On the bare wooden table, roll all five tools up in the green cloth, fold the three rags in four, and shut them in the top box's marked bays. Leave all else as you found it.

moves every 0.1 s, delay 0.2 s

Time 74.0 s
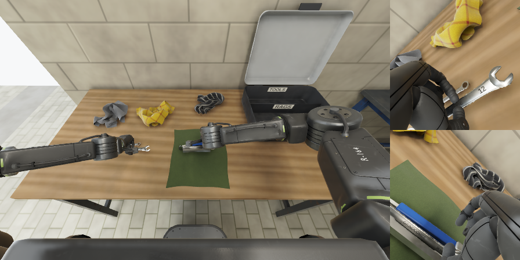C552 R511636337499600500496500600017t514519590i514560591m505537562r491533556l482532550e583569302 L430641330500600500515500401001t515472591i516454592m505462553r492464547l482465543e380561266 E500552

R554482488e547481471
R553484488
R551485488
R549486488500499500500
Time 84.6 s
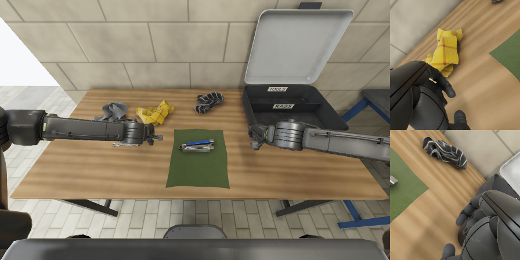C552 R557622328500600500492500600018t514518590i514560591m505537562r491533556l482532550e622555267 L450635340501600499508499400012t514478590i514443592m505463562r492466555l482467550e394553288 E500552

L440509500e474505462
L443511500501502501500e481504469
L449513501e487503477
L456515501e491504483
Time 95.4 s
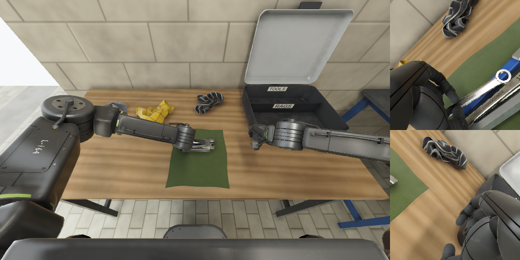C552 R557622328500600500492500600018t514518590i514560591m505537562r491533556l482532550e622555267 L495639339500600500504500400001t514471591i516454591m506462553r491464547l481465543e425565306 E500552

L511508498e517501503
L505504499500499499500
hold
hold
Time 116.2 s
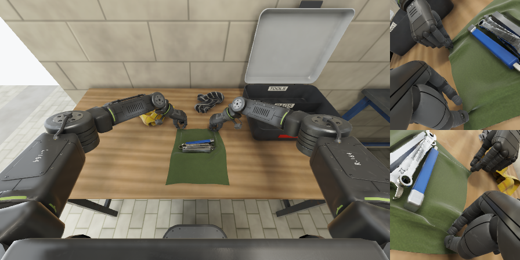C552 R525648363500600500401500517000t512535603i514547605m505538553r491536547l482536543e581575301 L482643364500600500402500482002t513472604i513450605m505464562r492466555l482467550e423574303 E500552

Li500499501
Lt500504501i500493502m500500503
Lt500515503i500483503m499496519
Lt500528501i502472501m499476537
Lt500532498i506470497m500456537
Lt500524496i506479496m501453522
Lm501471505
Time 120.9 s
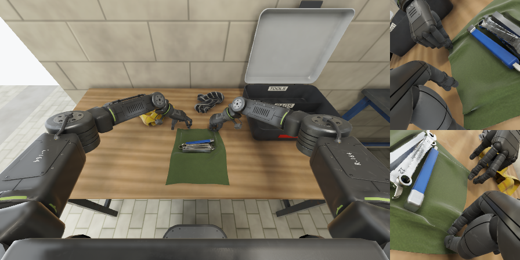C552 R525648363500600500401500517000t512535603i514547604m505538553r491536547l482536543e581575301 L482643364500600500401500483070t513503605i519420607m506419605r492466555l482467550e423574303 E500552

L504500498500503500500t500488500i500507499m500512500
L503500498500503500500t500488500i500510500m500512500
L503500498i500512500m500507500
L502500498500502500500t500498500i500510500m500505500
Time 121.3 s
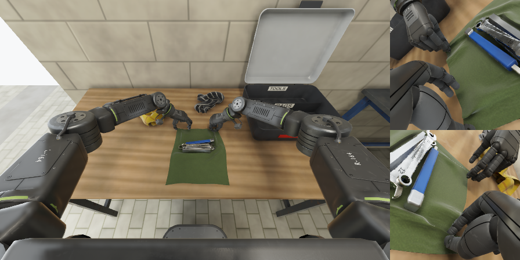C552 R525648363500600500401500517000t512535603i514547605m505538553r491536547l482536543e581575301 L484643363500600500401500487047t512489605i520427605m505431605r492466555l482467550e425574303 E500552

Lt500498500m500504500
Lt500497499i500501499
Lt501489498i500504499m500506499r500500498l500500498
Lt500499500i500501500m500501500r499500500l501500500
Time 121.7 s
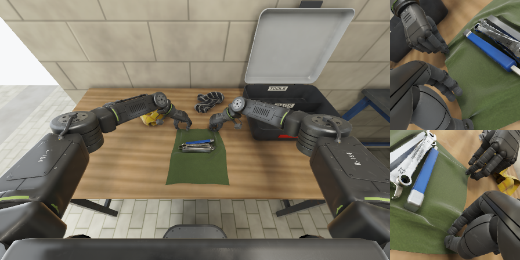C552 R525648363500600500401500517000t512535603i514547605m505538553r491536547l482536543e581575301 L484644363500600500401500489032t512483605i520439605m505439605r492466555l482467550e425575303 E500552

Lm500499500r500500501
Ll500500501
hold
Lt500501500
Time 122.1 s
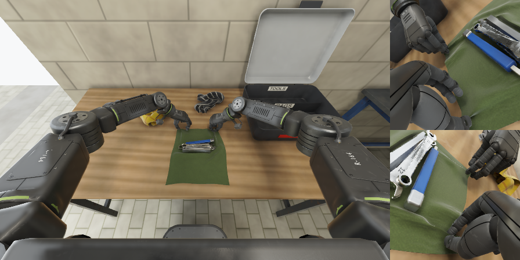C552 R525648363500600500401500517000t512535603i514547605m505538553r491536547l482536543e581575301 L484644363500600500401500489027t513480604i520440605m505440605r492466555l483467550e425575303 E500552

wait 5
L500504499
L500508499
L500511499
L500511500
L500508499
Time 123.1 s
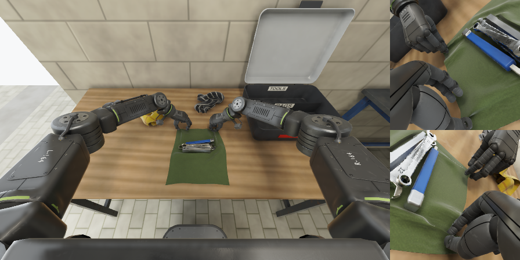C552 R525648363500600500401500517000t512535603i514547605m505538553r491536547l482536543e581575301 L484645363500600500401500489029t512482604i520440605m505439605r492466556l482467550e426575303 E500552

hold
hold
hold
hold
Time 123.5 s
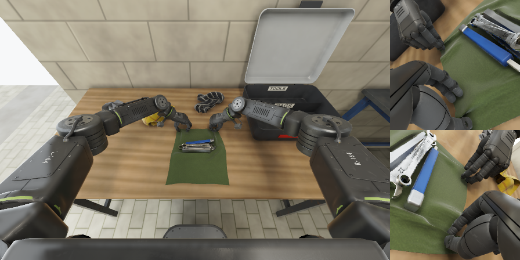C552 R525648363500600500401500517000t512535603i514547605m505538553r491536547l482536543e581575301 L484648363500600500401500489029t512482604i520440605m505439605r492466556l482467550e427577303 E500552

hold
L500501500
L500502500
L500503499
L500503499
hold
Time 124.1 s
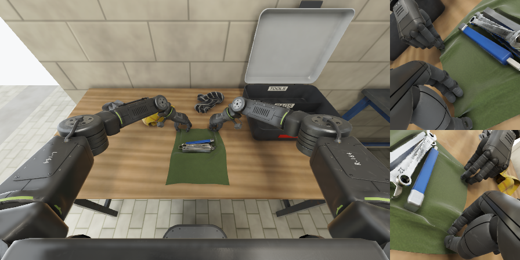C552 R525648363500600500401500517000t512535603i514547605m505538553r491536547l482536543e581575301 L484648363500600500401500489029t513482604i520440605m505440605r492466556l482467550e428577303 E500552

L500502499
Li500499500
hold
Lt500501500
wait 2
Lt500498500i500501500m500501500
Lt501490498i500504499m500504499r500500498l500500498
Lt501484496i499507498m500507498l501500498
Lt501483496i499508499m499508498r500500497
L501501499i499506499l501499498
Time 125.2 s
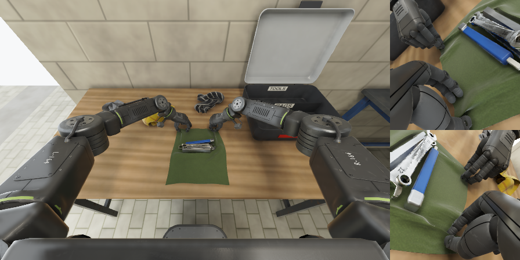C552 R525648363500600500401500517000t512535603i514547605m505538553r491536547l482536543e581575302 L484648363500600500401500489022t513477603i520442605m505442604r492466555l482467549e428578303 E500552

L501501499i500505500m500504500r500500498
Lt500500501i500503500r500500498l500500498
L500502499t500504502i500501501m500500501r500500498l500500498
Lm500500501r500500498
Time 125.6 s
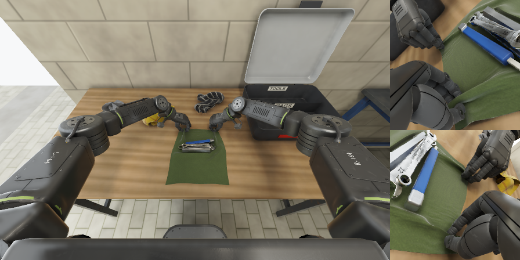C552 R525648363500600500401500517000t512535603i514547605m505538553r491536547l482536543e581575302 L484648363501600500401501489003t514464600i519448604m505449603r492466552l483467547e428578303 E500552

L499502499500500501500t499505502r500500498l500500498
Ll500500499
Lt499505502i501498501m500498501r500500501l500500501
L500502499t500504501r499499504l500499503
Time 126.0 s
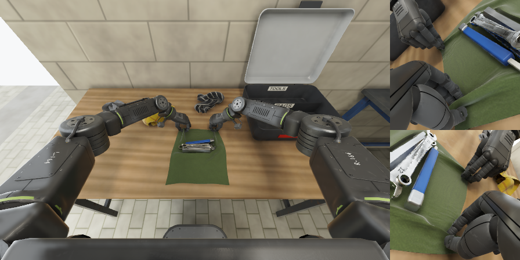C552 R525648363500600500401500517000t512535603i514547605m505538553r491536547l482536543e581575302 L485648364500600500401501489007t513469603i519449604m505449604r492466550l482467545e428578303 E500552

Lt500504501l500501504
Lt500501500i500499500r500500504l500501504
Lt500495499i500501500m500502500r500500502l500501502
L501502498t501490497i500504499m500504499r500500499l500499498
Lt501486496i499506499m500506498l501500498
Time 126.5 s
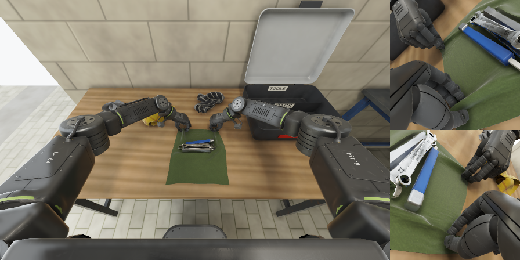C552 R525648363500600500401500517000t512535603i514547605m505538553r491536547l482536543e581575302 L485648364500600500401500489011t513472604i520448605m505448605r491466554l482467549e428578303 E500552

Lt501488496i499506498m500506498r500500498l501499498
Lt501491497i499506498m500505498r500500498l501499498
L499502499t501491496m500506498r500500498l500500498
L500502499r500500498l500500498
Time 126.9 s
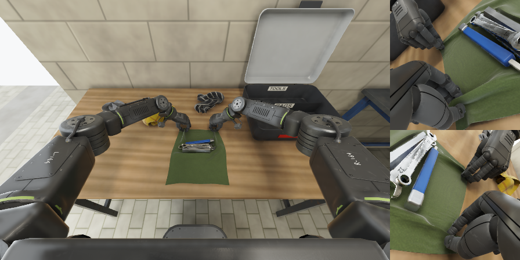C552 R525648363500600500401499517000t512535603i514547605m505538553r491536547l482536543e581575302 L485648363500600500401500489000t513463602i519451604m505451604r492466553l482467547e428578303 E500552

Li499506498r500500498l500500498
Lr500500498
Lr500499498l500499498
L500503499t501490496r500499498
hold
L500502499r500499499l500499499
hold
